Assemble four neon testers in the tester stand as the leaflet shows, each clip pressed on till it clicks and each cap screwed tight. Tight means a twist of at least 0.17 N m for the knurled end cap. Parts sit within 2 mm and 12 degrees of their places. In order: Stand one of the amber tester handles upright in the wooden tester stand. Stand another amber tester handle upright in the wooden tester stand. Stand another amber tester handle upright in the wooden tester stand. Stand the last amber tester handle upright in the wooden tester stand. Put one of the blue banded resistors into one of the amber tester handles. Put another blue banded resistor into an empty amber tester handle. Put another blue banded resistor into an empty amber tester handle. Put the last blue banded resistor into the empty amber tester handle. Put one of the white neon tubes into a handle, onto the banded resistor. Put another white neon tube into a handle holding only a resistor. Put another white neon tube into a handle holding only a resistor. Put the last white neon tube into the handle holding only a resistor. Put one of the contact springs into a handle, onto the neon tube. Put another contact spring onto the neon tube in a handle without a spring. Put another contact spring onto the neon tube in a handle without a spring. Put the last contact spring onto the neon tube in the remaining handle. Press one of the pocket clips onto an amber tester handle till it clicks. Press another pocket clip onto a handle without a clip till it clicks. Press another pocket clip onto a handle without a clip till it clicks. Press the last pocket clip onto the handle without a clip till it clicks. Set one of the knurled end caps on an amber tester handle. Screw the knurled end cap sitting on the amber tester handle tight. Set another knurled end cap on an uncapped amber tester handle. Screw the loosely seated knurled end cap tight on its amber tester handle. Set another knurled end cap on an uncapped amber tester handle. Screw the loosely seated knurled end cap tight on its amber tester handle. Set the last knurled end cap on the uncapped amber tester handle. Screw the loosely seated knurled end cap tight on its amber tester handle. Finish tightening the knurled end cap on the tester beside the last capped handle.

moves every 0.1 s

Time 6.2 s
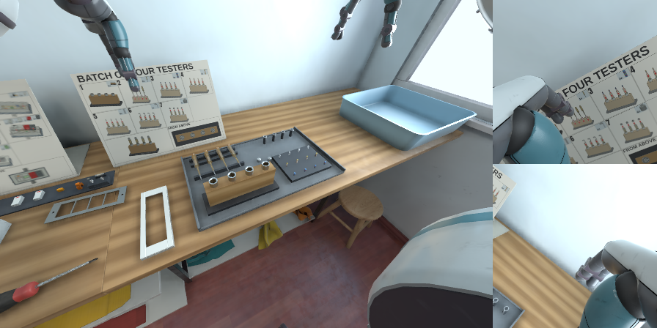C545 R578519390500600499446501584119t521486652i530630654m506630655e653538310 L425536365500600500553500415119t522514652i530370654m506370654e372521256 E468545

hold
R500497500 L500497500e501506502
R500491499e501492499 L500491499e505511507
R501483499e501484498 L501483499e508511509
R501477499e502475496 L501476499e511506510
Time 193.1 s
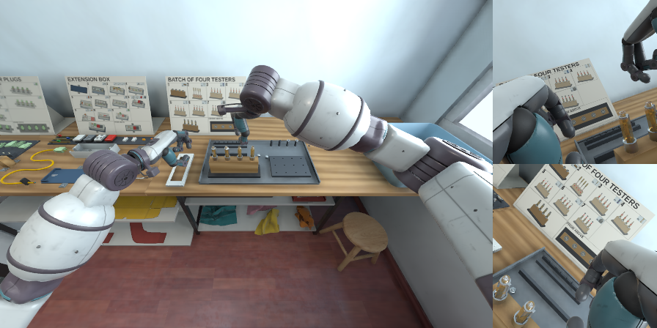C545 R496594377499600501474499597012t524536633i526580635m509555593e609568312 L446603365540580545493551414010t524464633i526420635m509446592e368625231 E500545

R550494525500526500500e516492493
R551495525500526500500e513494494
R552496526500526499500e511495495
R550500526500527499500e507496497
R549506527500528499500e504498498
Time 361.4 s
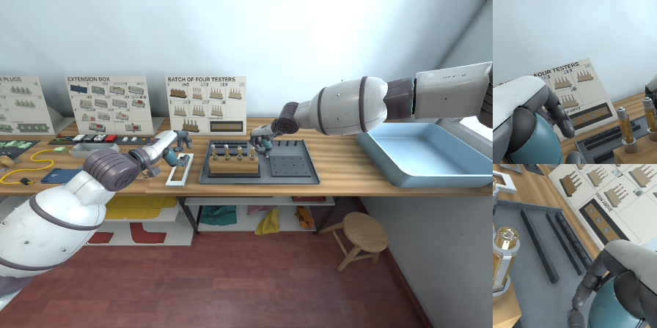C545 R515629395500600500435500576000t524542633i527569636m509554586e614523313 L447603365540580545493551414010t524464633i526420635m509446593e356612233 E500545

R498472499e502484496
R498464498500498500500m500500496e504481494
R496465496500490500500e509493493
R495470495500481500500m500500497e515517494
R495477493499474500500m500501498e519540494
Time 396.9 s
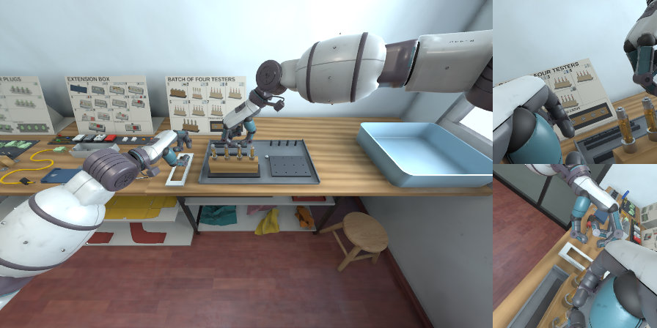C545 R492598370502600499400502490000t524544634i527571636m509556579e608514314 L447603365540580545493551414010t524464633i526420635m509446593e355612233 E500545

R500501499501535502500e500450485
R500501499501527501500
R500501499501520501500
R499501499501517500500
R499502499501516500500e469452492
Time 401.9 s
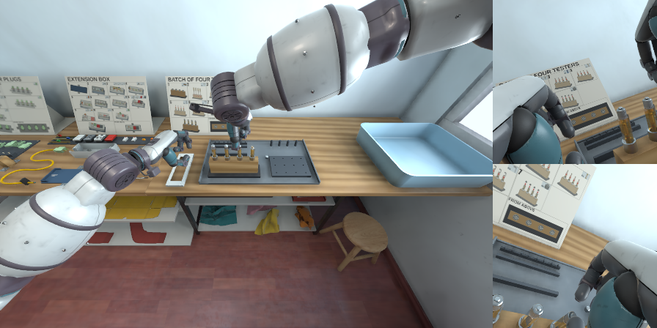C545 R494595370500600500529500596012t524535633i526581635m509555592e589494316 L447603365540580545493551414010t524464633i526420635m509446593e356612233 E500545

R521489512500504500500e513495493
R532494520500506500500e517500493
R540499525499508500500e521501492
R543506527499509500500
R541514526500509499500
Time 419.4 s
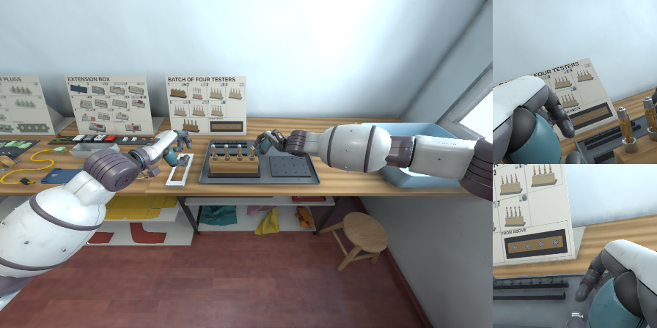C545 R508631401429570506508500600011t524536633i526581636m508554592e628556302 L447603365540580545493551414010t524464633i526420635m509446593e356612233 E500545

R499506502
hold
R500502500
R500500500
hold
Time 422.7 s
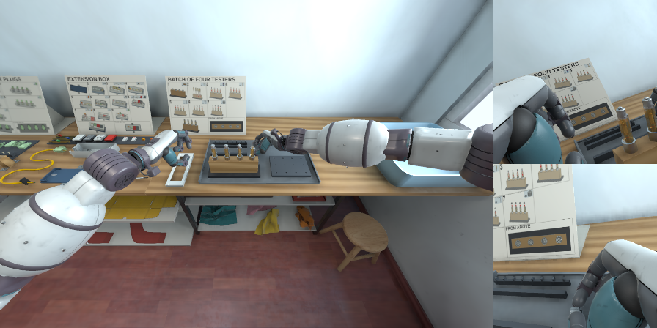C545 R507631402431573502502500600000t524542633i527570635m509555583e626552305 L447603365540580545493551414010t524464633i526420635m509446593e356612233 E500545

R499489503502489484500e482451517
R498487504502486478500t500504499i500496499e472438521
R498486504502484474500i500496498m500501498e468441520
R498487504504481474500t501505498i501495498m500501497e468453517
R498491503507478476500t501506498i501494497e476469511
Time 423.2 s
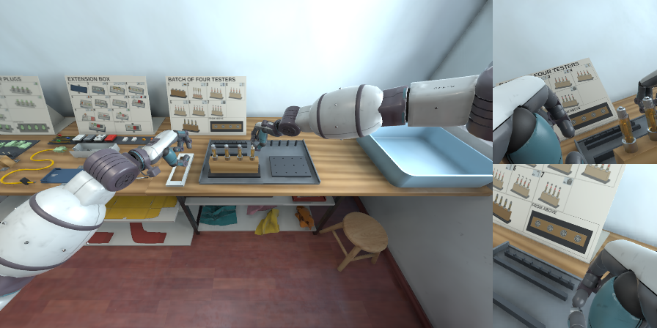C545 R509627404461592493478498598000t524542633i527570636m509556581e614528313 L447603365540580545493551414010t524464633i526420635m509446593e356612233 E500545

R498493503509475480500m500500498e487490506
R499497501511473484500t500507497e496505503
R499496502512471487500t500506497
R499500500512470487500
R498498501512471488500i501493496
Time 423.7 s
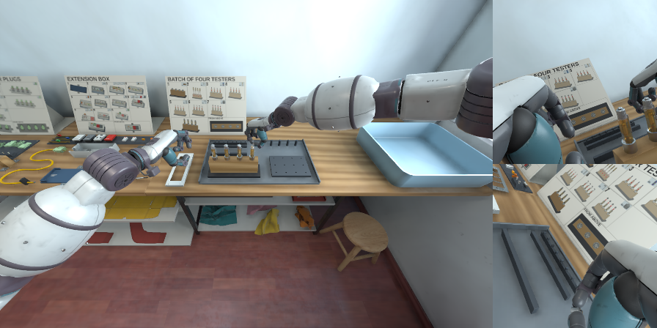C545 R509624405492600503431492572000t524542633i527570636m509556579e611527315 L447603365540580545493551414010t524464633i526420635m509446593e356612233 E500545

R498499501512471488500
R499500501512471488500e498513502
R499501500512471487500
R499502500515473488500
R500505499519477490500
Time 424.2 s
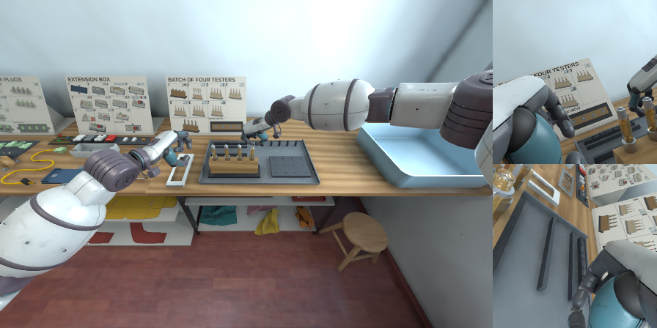C545 R509625406506596526404498529000t524542633i527570636m509556579e610534316 L447604365540580545493551414010t524464633i526420635m509446593e356612233 E500545

R501506499522483493500e509497495
R500507498523487495500
R500508498522489496500t501504498i501496498e511506494
R500508498521490497500t501503499i501497498m500500501e519528489
R501509498519492497500m500500502e523542485
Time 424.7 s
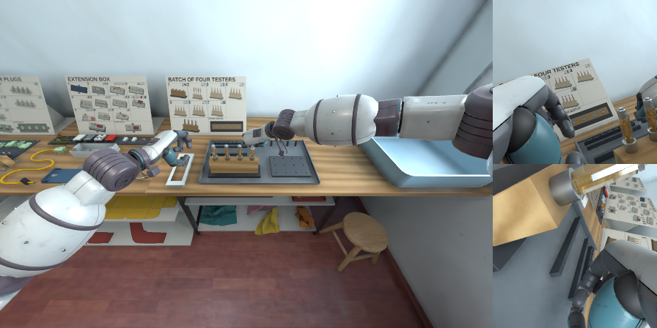C545 R509628407504579561400499507000t524542633i527570636m509555580e616537313 L447603365540580545493551414010t524464633i526420635m509446593e356612233 E500545

R502508499515494498500i501496498e518537487
R501506500509496499500t500504498i501495498
R500508500504498500500m500500499
R499509500t500503498i500497498
R500507500501500500500t500503499m500500501
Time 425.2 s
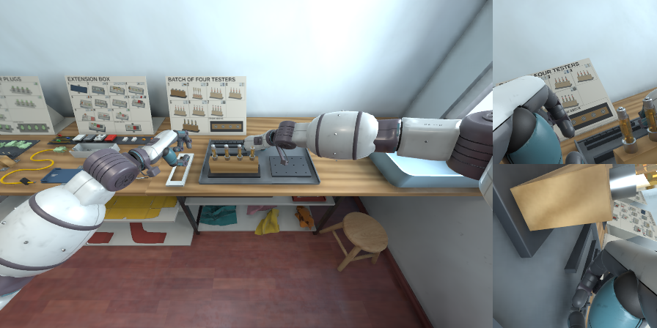C545 R509632407501572570400500502000t524542633i527570636m509555580e621549309 L447603365540580545493551414010t524464633i526420635m509446593e356612233 E500545

hold
hold
R500500500
hold
R500501500
R500502500
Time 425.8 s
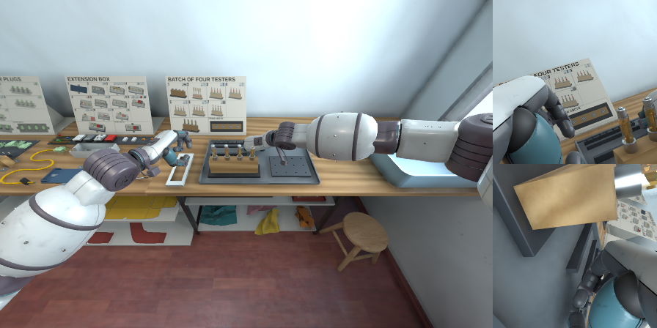C545 R509632407501571570400500502000t524542633i527570636m509555581e621550309 L447603365540580545493551414010t524464633i526420635m509446593e356612233 E500545

R500503500m500499501
R500503500
R500503500
R500503500
R500503500
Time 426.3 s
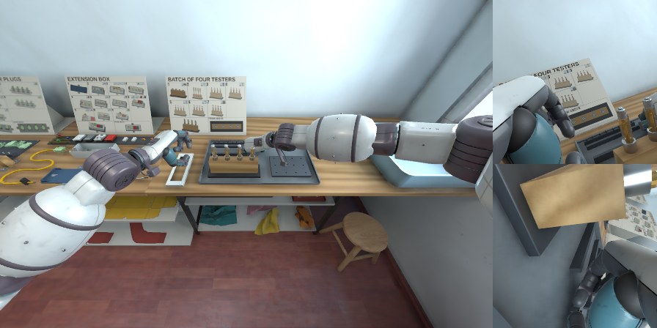C545 R509633407501571570400500502000t524542633i527570635m509554582e620551309 L447603365540580545493551414010t524464633i526420635m509446593e356612233 E500545

hold
R500500500t500504498i501496498
Rm500501499
Rm500501498
hold
hold
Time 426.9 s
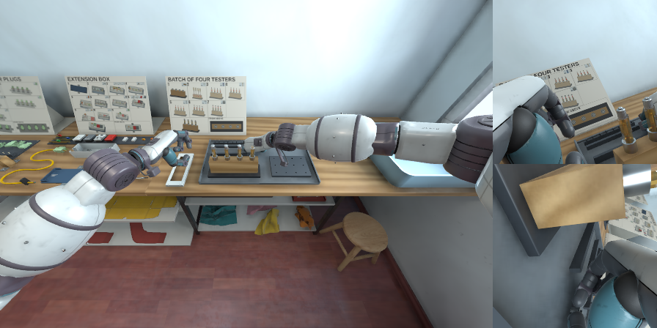C545 R509633407501571570400500502000t524542633i527570636m509555580e620551309 L447603365540580545493551414010t524464633i526420635m509446593e356612233 E500545

hold
Rt500502499i500497499
Rt500501500i500499500
Rt500499500i500501500
hold
Rt500498500i500502500
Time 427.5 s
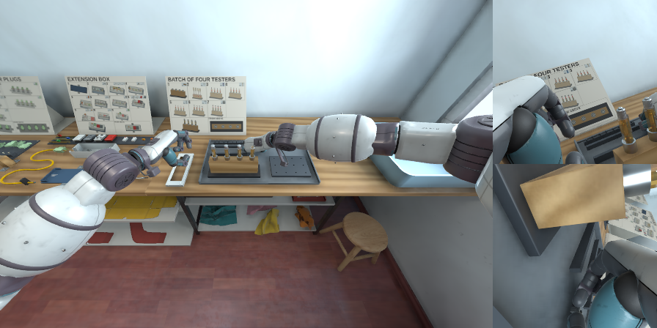C545 R509633407501571570400500502002t524541633i527571635m509555580e620551309 L447603365540580545493551414010t524464633i526420635m509446593e356612233 E500545

Ri500502500
Rt500496500i499505500
Rt500493500i498511500m500499505
Rt500495500m500500507
Rt500498500i499505500m500500508
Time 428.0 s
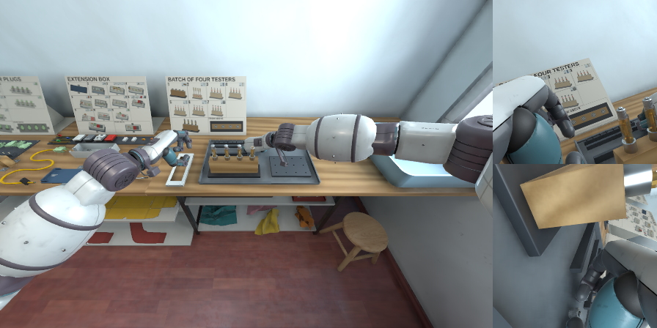C545 R509633407501571570400500502013t524535633i526582635m509555586e620551309 L447603365540580545493551414010t524464633i526420635m509446593e356612233 E500545

Rm500500507
Ri500499500
Rm500500503
hold
R500497500
R500490500
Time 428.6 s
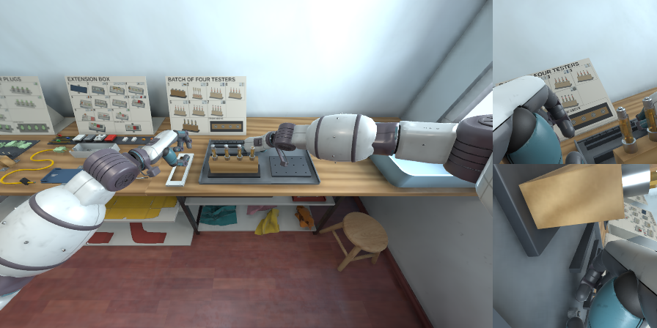C545 R509633407501571570400500502013t524535633i526581635m509555593e620551309 L447603365540580545493551414010t524464633i526420635m509446593e356612233 E500545

R500486500498500500500
R500488501492500500500
R500491502488501501500
R500493504487501501500e477450514
R501496503488501500500e481466510
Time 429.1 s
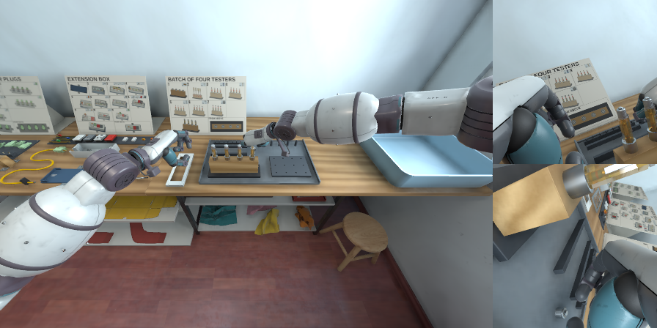C545 R509628407501580561400499503013t524535633i526581635m509555593e615534313 L447603365540580545493551414010t524464633i526420635m509446593e356612233 E500545

R502496503488501500500
R502496502488501500500
R502498501488501501500
R500497502489501501500
R500497502487501501500
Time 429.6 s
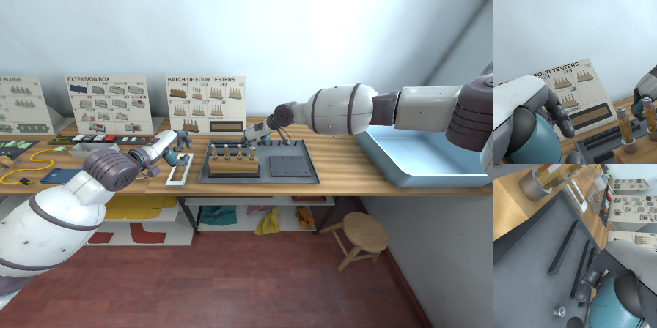C545 R509627408501591542400499505013t524535633i526581635m509555593e612535315 L447603365540580545493551414010t524464633i526420635m509446593e356612233 E500545

R501495505480502501500e486515508
R503493507472502502500e474517514
R502493507472502502500e469514515
R501495505477502501500e471511513
R501498502486501500500e480507509
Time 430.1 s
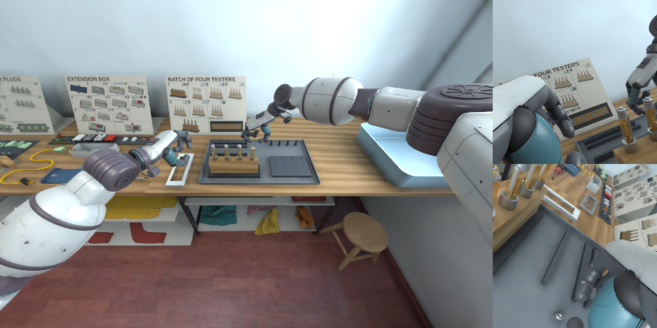C545 R510624409500600503400499508013t524535633i526581635m509555593e602542320 L447603365539580545493551414010t524464633i526420635m509446593e356611233 E500545

R501499501493501500500
hold
R500500500499500500500
hold
hold
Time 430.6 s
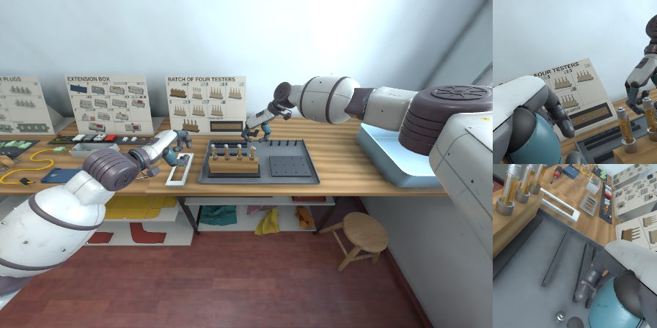C545 R510624409499600499400499508013t524535633i526581635m509555593e599543321 L447603365540580545493551414010t524464633i526420635m509446593e356612233 E500545

hold
R498507498
R497514496
R497518496
R498516498e498505500
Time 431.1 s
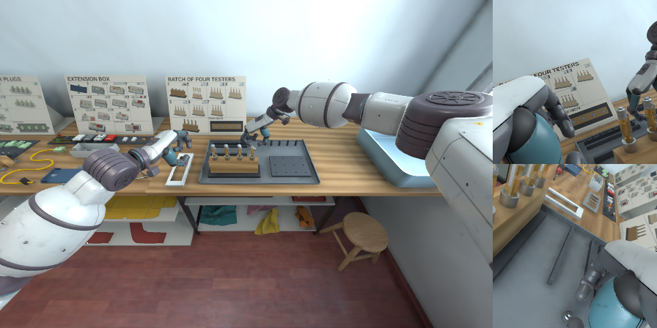C545 R510628408499600499400500508013t524535633i526581635m509555593e599546321 L447603365540580545493551414010t524464633i526420635m509446593e356612233 E500545

R498514499
R499511499
R500508499
hold
hold
hold
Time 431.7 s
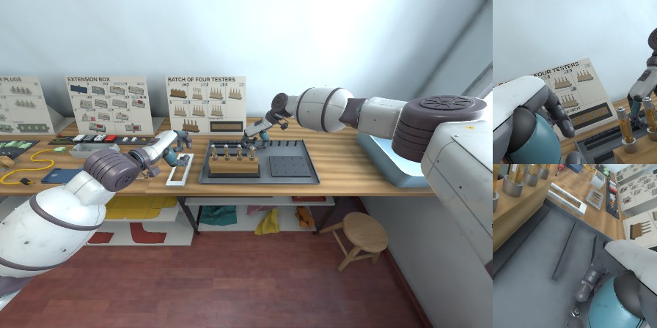C545 R509633407499600499400499508013t524535633i526581635m509555593e598548321 L447603365540580545493551414010t524464633i526420635m509446593e356612233 E500545

Rt500503500i500496500
Rt500505500i500495500
Rt500504500i500495500
Ri500495500
Rt500501500i501495500
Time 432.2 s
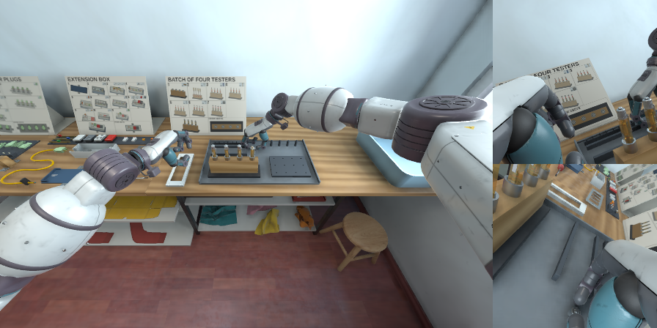C545 R509633407499600499400499508005t524540633i527574636m509555593e598548321 L447603365540580545493551414010t524464633i526420635m509446593e356612233 E500545

Rt500502500i501495500
Rt500503500i501495500
Rt500504500i500495500
Rt500505500i500495500
Rt500501499i500498499
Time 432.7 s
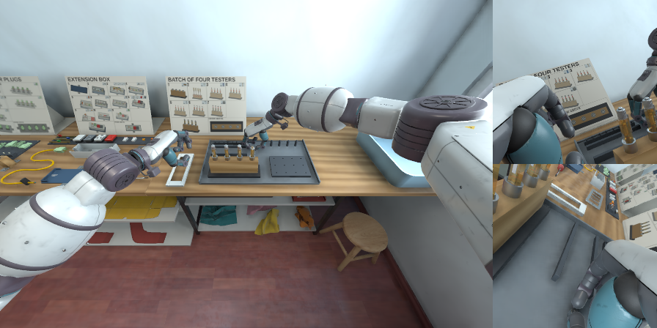C545 R509633407499600499400499508000t524542635i527569637m509555593e598548322 L447603366540580545493551414010t524464633i526420635m509446593e356612233 E500545

Rt501504497i501496497m500500498
Rt501506496i501494495m500499496
R500497501t501507497i501493496
R500491500t501508496i502492496m500500496
R500485500m500500496
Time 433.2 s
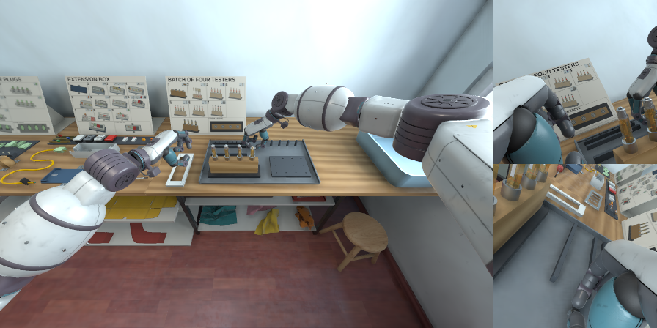C545 R509632407499600499400499508000t524542634i527569636m509554588e598547321 L447603365540580545493551414010t524464633i526420635m509446593e356612233 E500545

R500482500m500500496
R500477500i501492496m500500496e503485500
R499470499e504480499
R499462496500494500500m500500496e502480500
R499459490500483500500e496485502
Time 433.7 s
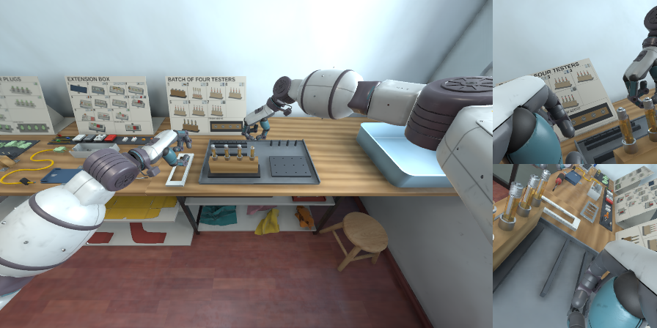C545 R509616406499600500400499503000t524542633i527569636m509554581e600539321 L447603365540580545493551414010t524464633i526420635m509446593e356611233 E500545

R498461483499471500500m500501497e487490505
R497463479499461499500e477492508
R496466476499456499500e470493511
R496467474499454499500e467488511
R496470472499454499500e468488510
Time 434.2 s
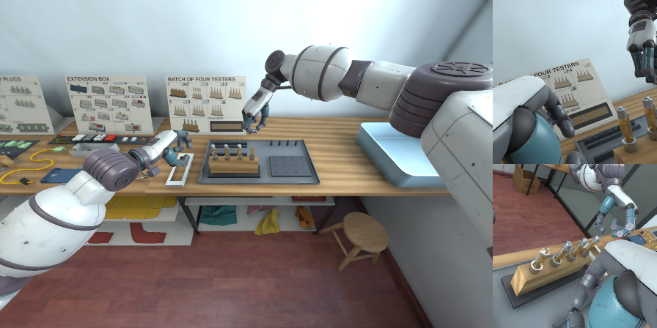C545 R508598395499600500422500438000t524542633i527569636m509555579e591534324 L447603365540580545493551414010t524464633i526420635m509446593e356612233 E500545

R496474470498454499500e468487509
R496483469498453499500e471490507
R495489469498453498500e474491505
R495495469499454498500e478492505
R495497469499454498500e481485503
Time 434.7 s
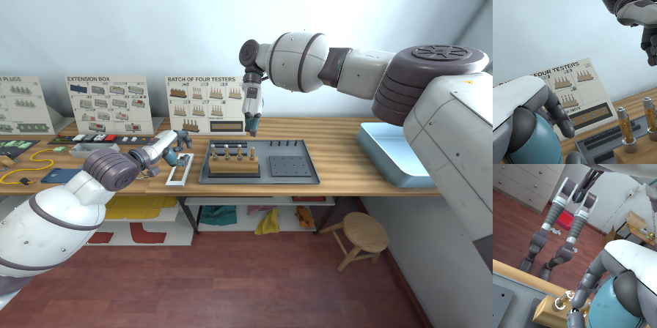C545 R506591379500600500490500401000t524542633i527569636m509555579e580529327 L447603365540580545493551414010t524464633i526420635m509446593e356612233 E500545

R496499472499456499500e483471500
R496500476499461499500e483467500
R497502482499471498500e488479499
R498507485499483498500e494493500
R499511490499492499500
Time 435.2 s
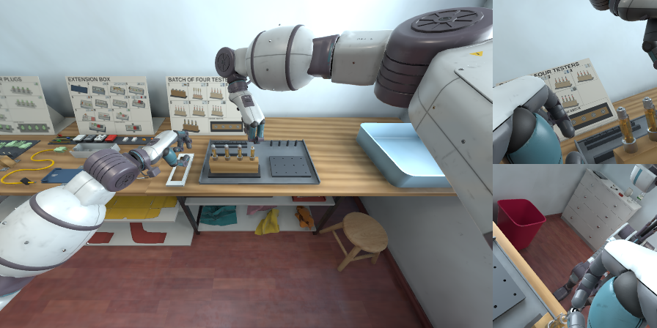C545 R505593369501600499540499408000t524542633i527569636m509555579e575518327 L447603365540580545493551414010t524464633i526420635m509446593e356612233 E500545

R500512495
R500509499
hold
hold
hold
hold
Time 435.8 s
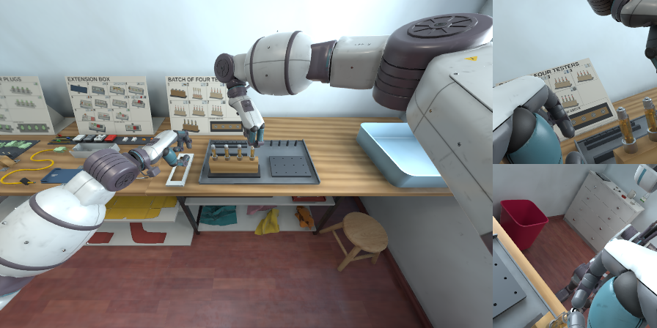C545 R505595369501600499541499409000t524542633i527569636m509555579e575520327 L447603365540580545493551414010t524464633i526420635m509446593e356612233 E500545

R500501500
R500502499
R500503499
R500503499
R500503500
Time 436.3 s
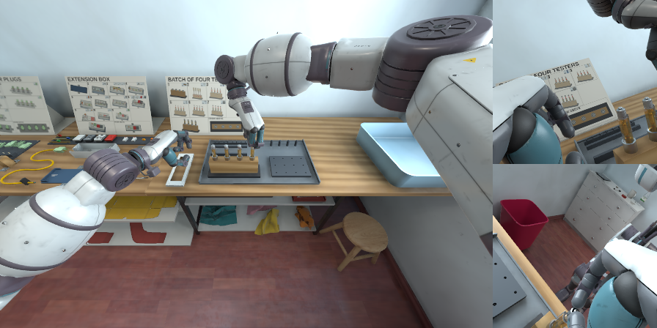C545 R505597368501600499541499409000t524542633i527569636m509555579e575521327 L447603365540580545493551414010t524464633i526420635m509446593e356612233 E500545

R500503500
R500503500
R500503500
R501503500
hold
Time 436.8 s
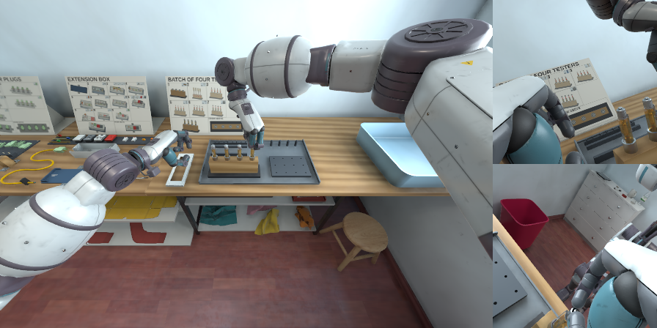C545 R505598368501600499541499409000t524542633i527569636m509555579e575522327 L447603365540580545493551414010t524464633i526420635m509446593e356612233 E500545

hold
hold
R499499500500508500500e503499499
R499499501500518500500
R499499501500530500500e515503497
